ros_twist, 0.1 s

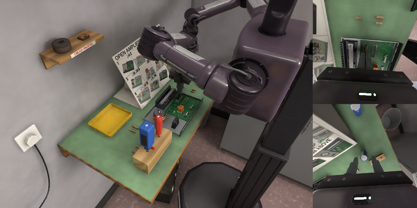R 451 -339 63, 0 0 -100, -47 -88 0, 41. L 377 -84 66, 0 1 -100, -100 1 0, 1. Base. Camera 33 731 804, 37 -62 -69, -86 -51 -1

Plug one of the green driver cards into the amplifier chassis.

right_twist: {linear: {x: 0.000, y: 0.000, z: 0.000}, angular: {x: 0.00, y: 0.00, z: 0.00}}
right_gripper: {position: 0.041}
left_twist: {linear: {x: 0.000, y: 0.000, z: 0.000}, angular: {x: 0.00, y: 0.00, z: 0.00}}
left_gripper: {position: 0.000}
cmd_vel: {linear: {x: 0.000, y: 0.000}, angular: {z: 0.00}}
